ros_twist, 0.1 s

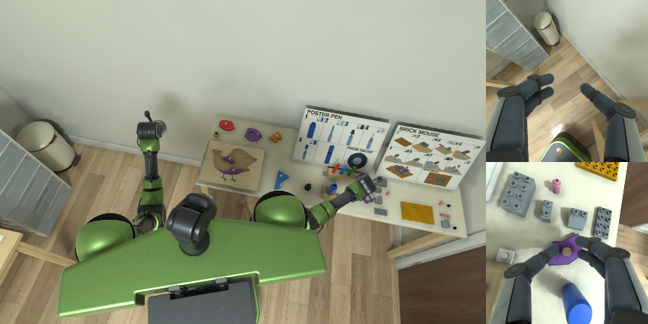R 308 -836 795, -22 -49 -84, -97 4 23, 26, tips 0 -21 145, 12 20 147, -12 23 146. L 698 219 993, 41 49 -77, 49 -83 -27, 39, tips 0 29 145, 12 -27 146, -12 -27 146. Base. Camera -128 -58 2176, 45 -11 -88, -16 -99 4

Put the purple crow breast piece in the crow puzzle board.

right_twist: {linear: {x: -0.003, y: 0.002, z: -0.010}, angular: {x: 0.00, y: 0.00, z: 0.00}}
right_gripper: {position: 0.017}
right_thumb: {thumb_x: 0.000, thumb_y: 0.010, thumb_z: -0.001}
right_index: {index_x: 0.000, index_y: -0.015, index_z: 0.000}
right_middle: {middle_x: 0.000, middle_y: -0.012, middle_z: 0.000}
left_twist: {linear: {x: 0.000, y: 0.000, z: 0.000}, angular: {x: 0.00, y: 0.00, z: 0.00}}
left_gripper: {position: 0.039}
left_thumb: {thumb_x: 0.000, thumb_y: 0.000, thumb_z: 0.000}
left_index: {index_x: 0.000, index_y: 0.000, index_z: 0.000}
left_middle: {middle_x: 0.000, middle_y: 0.000, middle_z: 0.000}
cmd_vel: {linear: {x: 0.000, y: 0.000}, angular: {z: 0.00}}
